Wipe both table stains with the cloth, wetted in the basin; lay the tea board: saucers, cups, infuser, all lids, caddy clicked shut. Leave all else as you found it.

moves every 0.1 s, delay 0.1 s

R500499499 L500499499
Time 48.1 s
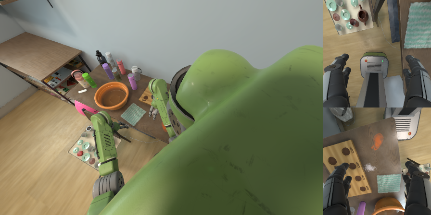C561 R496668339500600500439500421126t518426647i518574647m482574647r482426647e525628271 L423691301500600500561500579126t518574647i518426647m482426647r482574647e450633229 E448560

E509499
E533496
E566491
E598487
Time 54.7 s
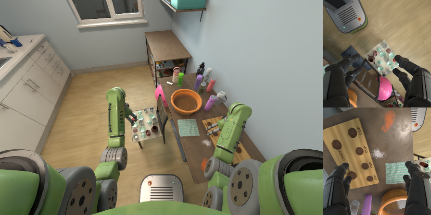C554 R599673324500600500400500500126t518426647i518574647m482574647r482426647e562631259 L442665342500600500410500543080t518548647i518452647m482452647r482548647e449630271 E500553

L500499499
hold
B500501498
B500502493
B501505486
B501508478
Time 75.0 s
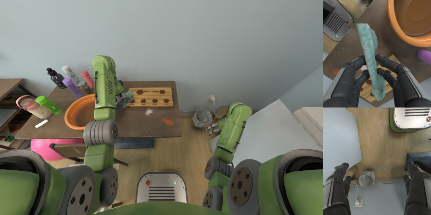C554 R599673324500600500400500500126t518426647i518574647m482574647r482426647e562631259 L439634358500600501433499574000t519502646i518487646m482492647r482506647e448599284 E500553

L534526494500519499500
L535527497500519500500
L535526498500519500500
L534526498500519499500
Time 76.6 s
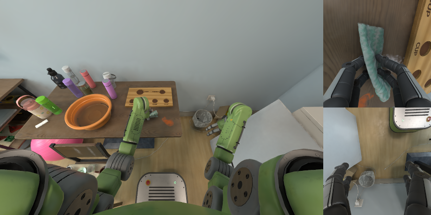C554 R599673324500600500400500500126t518426647i518574647m482574647r482426647e562631259 L472677358499595531494469595000t519502646i518487646m482492647r482507647e457630263 E500553

hold
hold
hold
L499502512
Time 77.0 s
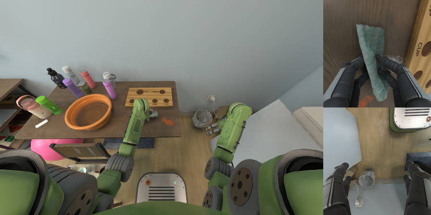C554 R599673324500600500400500500126t518426647i518574647m482574647r482426647e562631260 L472678358499595532494468595000t519502646i518487646m482492647r482507647e457630263 E500553

L498502524
L497502531
L497501534
L497501532
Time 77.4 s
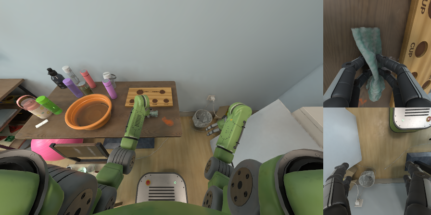C554 R599673324500600500400500500126t518426647i518574647m482574647r482426647e562631260 L471678367499595531494469595000t519502646i518487646m482492647r482507647e458628272 E500553

L497501527
L498501515
L499501503
L499501489
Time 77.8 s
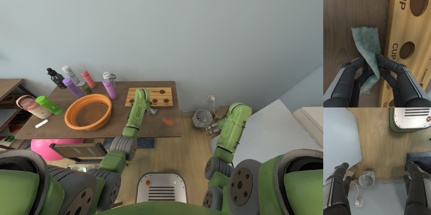C554 R599673324500600500400500500126t518426647i518574647m482574647r482426647e562631260 L471677377499595531494469595000t519502646i518487646m482492647r482506647e459624282 E500553

L500502477
L501501468
L501501463
L501501465
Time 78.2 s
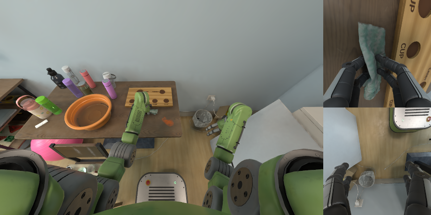C554 R599673324500600500400500500126t518426647i518574647m482574647r482426647e562631259 L471677369499595532494468595000t519502646i518488646m482492647r482506647e459627273 E500553

L502501471
L509501484
L517501495
L520501501
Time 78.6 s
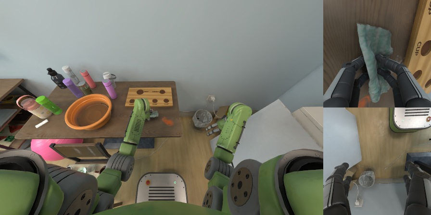C554 R599673324500600500400500500126t518426647i518574647m482574647r482426647e562631260 L473678359499595532494468594000t519502646i518488646m482492647r482506647e458630264 E500553

L519501504
L511501512
L503501521
L498501529
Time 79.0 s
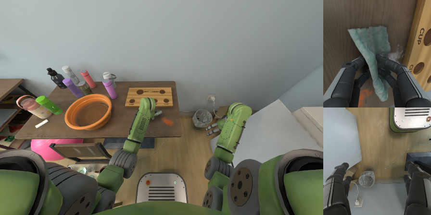C554 R599673324500600500400500500126t518426647i518574647m482574647r482426647e562631260 L480678361498595532495468595000t519502646i518488646m482492647r482506647e461629268 E500553

L497501532
L497501531
L498501526
L498501515
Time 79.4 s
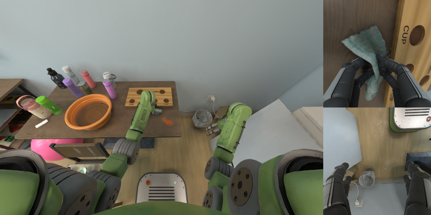C554 R599673324500600500400500500126t518426647i518574647m482574647r482426647e562631259 L480678376498595531494469595000t519502646i518488646m482492647r482506647e463624283 E500553

L499501502
L499501490
L500501478
L501501469
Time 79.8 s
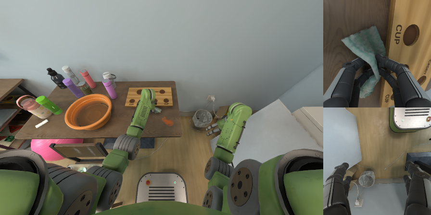C554 R599673324500600500400500500126t518426647i518574647m482574647r482426647e562631259 L480678376499595532495468595000t519502646i518488646m482492647r482506647e462624282 E500553

L501501465
L500501466
L500500471499500500500
L500494482494500500500
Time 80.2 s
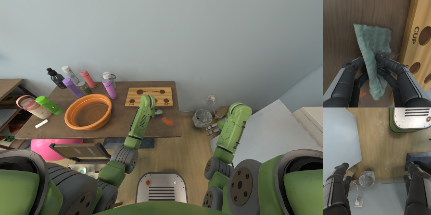C554 R599673324500600500400500500126t518426647i518574647m482574647r482426647e562631259 L480678363499595532494468595000t519502646i518488646m482492647r482506647e461629270 E500553

L500487492488500499500
L500482497485500499500
L500481498485500499500
L500481497486500499500
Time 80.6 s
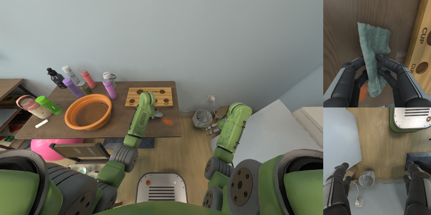C554 R599673324500600500400500500126t518426647i518574647m482574647r482426647e562631259 L481673358500598518494482598000t519502646i518488646m482492647r482506647e461625273 E500553

L499482496487500499500
L499489497492500500500
L500496499497500500500
hold
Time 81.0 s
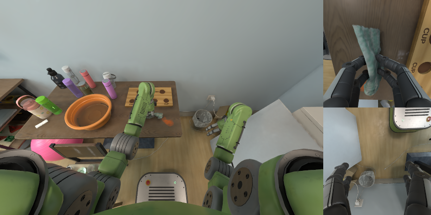C554 R599673324500600500400500500126t518426647i518574647m482574647r482426647e562631259 L481667357501600501494499600000t519502646i518488646m482492647r482506647e463617282 E500553

hold
hold
hold
hold
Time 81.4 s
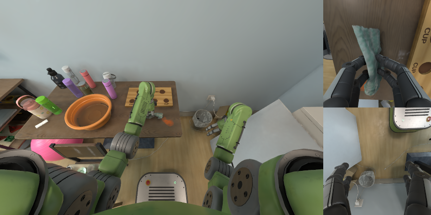C554 R599673324500600500400500500126t518426647i518574647m482574647r482426647e562631259 L481667357501600500494500600000t519502646i518488646m482492647r482506647e463617282 E500553

L498500499
hold
hold
hold
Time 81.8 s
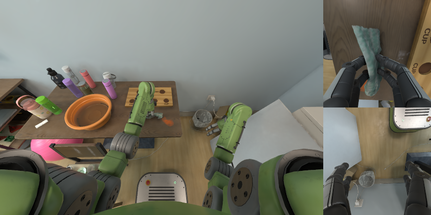C554 R599673324500600500400500500126t518426647i518574647m482574647r482426647e562631259 L481667357501600500494500600000t519502646i518488646m482492647r482506647e463617282 E500553

L502491497
L505484495500499500500
L515483489500496500500
L525487481500493500500
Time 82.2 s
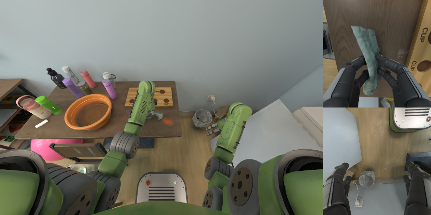C554 R599673324500600500400500500126t518426647i518574647m482574647r482426647e562631259 L482663355501600500493500600000t519502646i518488646m482492647r482506647e464615281 E500553

L533491476500491500500
L537495474499490500500
L539499473499490500500
L538502474500491500500
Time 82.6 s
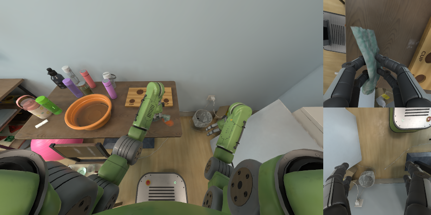C554 R599673324500600500400500500126t518426647i518574647m482574647r482426647e562631259 L497659345500600500479500598000t519502646i518488646m482492647r482506647e469616276 E500553

L534507476500491499500
L528512479499492499500
L517521487
L506528494500498500500
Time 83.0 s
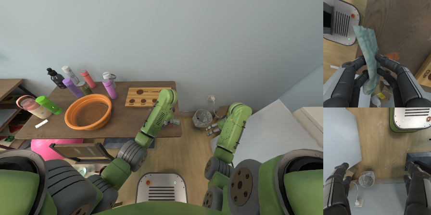C554 R599673324500600500400500500126t518426647i518574647m482574647r482426647e562631259 L511663337500600500468500595000t519502646i518488646m482492647r482506647e472620272 E500553

L501529497
L501526498
L501519499
L499513499
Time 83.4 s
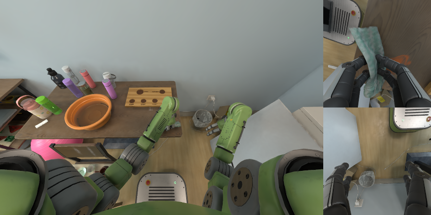C554 R599673324500600500400500500126t518426647i518574647m482574647r482426647e562631259 L513675335500600500466500594000t519502646i518488646m482492647r482506647e472625271 E500553

L499507499
hold
hold
hold
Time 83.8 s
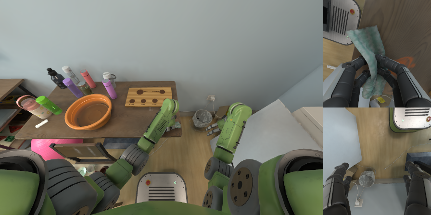C554 R599673324500600500400500500126t518426647i518574647m482574647r482426647e562631260 L513678336500600501466499594000t519502646i518488646m482492647r482506647e472627271 E500553

L495502510
L491502521
L488502528
L487502531
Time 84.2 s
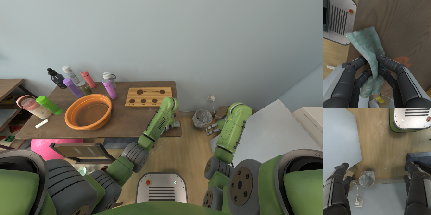C554 R599673324500600500400500500126t518426647i518574647m482574647r482426647e562631260 L511678342500600500466500594000t519502646i518487646m482492647r482506647e473625277 E500553

L486502532
L487502531
L487502529
L490502523
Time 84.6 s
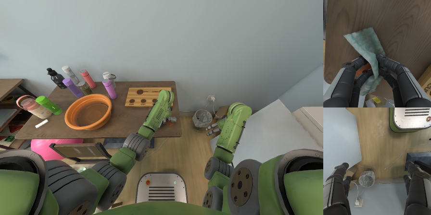C554 R599673324500600500400500500126t518426647i518574647m482574647r482426647e562631260 L506678355500600500466500594000t519502646i518487646m482492647r482506647e474620286 E500553

L496502504
L503502483
L508502470e498509477
L510502466
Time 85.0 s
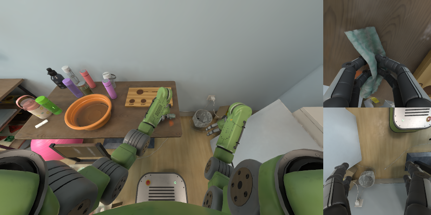C554 R599673324500600500400500500126t518426647i518574647m482574647r482426647e562631259 L506678354500600501466499594000t519502646i518488646m482492647r482506647e473621282 E500553

L510502465
L510502466
L510502468
L509502473
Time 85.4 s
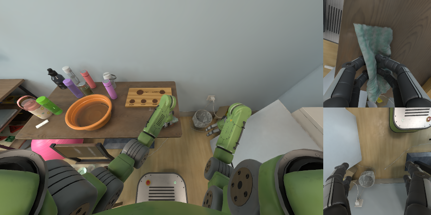C554 R599674324500600500400500500126t518426647i518574647m482574647r482426647e562631259 L511679341500600501466499594000t519502646i518488646m482492647r482506647e472626273 E500553

L513502486
L519502498
L521502504
L519502507
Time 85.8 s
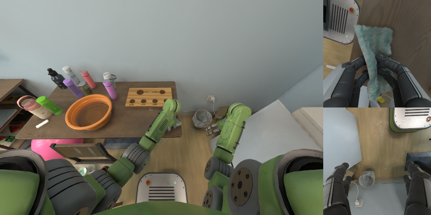C554 R599674324500600500400500500126t518426647i518574647m482574647r482426647e562631260 L518679337500600501466499594000t519502646i518488646m482492647r482506647e476625274 E500553

L509502514
L497502520
L489502527
L487502530
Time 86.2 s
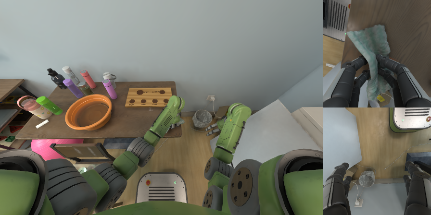C554 R599674324500600500400500500126t518426647i518574647m482574647r482426647e562631260 L521679343500600500466500594000t519502646i518488646m482492647r482506647e478623279 E500553

L487502531
L487502531
L487502528
L490502522
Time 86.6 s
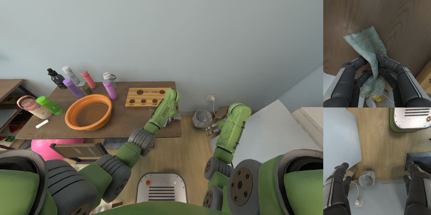C554 R599674324500600500400500500126t518426647i518574647m482574647r482426647e562631259 L516679356500600500466500594000t519502646i518488646m482492647r482506647e479618288 E500553

L496502503
L503502484
L507502471
L509502467
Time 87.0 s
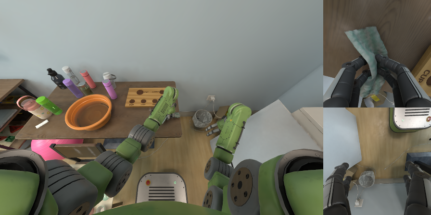C554 R599674324500600500400500500126t518426647i518574647m482574647r482426647e562631259 L516679357500600501466499594000t519502646i518488646m482492647r482506647e479619287 E500553

L510502466
L510502466
L509502469
L508502473
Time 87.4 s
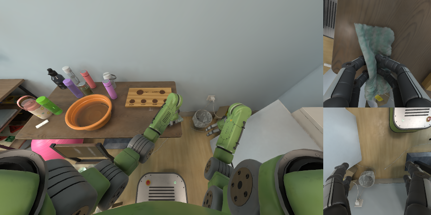C554 R599674324500600500400500500126t518426647i518574647m482574647r482426647e562631259 L520679345500600501466499594000t519502646i518488646m482492647r482506647e478623280 E500553

L504502483
hold
hold
hold
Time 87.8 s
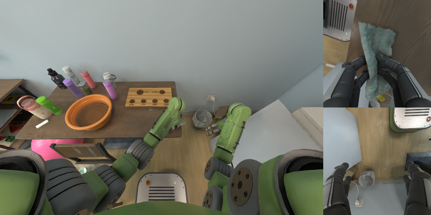C554 R599674324500600500400500500126t518426647i518574647m482574647r482426647e562631259 L522679339500600501466499594000t519502646i518488646m482492647r482506647e478625275 E500553

L499491498
L498479498
L494465499
L487460500500498500500
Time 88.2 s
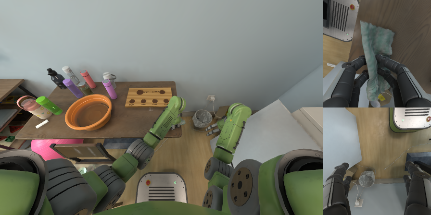C554 R599674324500600500400500500126t518426647i518574647m482574647r482426647e562631259 L522673338500600500466500594000t519502646i518488646m482492647r482506647e478622275 E500553

L471467501500493500500
L454478503499488500500
L445489504499486500500
L443496504500485500500
